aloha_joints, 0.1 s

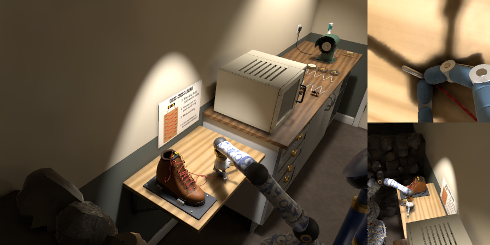R joints -12 45 -53 79 23 71 -101, 537 -223 800, -11 -19 -98, 46 86 -22, 60, tips 0 -97 135, 9 -1 131, -8 -1 131. Torso joints 327. Base. Camera 128 1117 2038, 38 -75 -54, -88 -48 5
[-0.215, 0.789, -0.927, 1.378, 0.405, 1.236, -1.757, 0.42, 0.000, -0.097, 0.135, 0.009, -0.001, 0.131, -0.008, -0.001, 0.131, 0.327, 0.000, 0.000, 0.000]

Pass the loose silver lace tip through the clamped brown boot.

[-0.215, 0.785, -0.928, 1.371, 0.401, 1.246, -1.756, 0.32, 0.000, -0.098, 0.135, 0.003, -0.002, 0.127, -0.002, -0.001, 0.127, 0.327, 0.000, 0.000, 0.000]
